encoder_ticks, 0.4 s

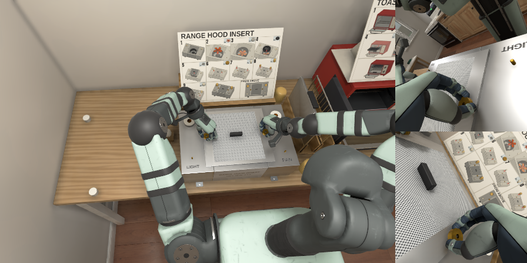R joints 147 20 26 128 20 12 -19, 463 -122 143, 0 -1 -100, 94 34 0, 17, tips 13 23 104, 19 51 105, 5 54 105, -8 35 48. L joints 131 16 16 90 -19 -63 -106, 459 122 145, -1 0 -100, 57 82 -1, 14, tips 17 -29 104, 19 -52 104, 5 -58 104, -9 -34 50. Torso joints 741. Base. Camera 24 198 975, 48 -5 -87, -8 -100 1
3717,2271,2344,3505,2278,2182,1829,17,13,23,104,19,51,105,5,54,105,-8,35,48,3536,2227,2233,3071,1832,1333,843,14,17,-29,104,19,-52,104,5,-58,104,-9,-34,50,741,0,0,2048

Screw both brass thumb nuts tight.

3700,2036,2460,3453,2598,2057,2549,2,14,40,98,19,44,102,5,47,102,-8,35,48,3462,2038,2171,2880,1671,1053,561,0,10,-42,99,19,-48,103,5,-52,102,-9,-36,47,742,0,0,2048
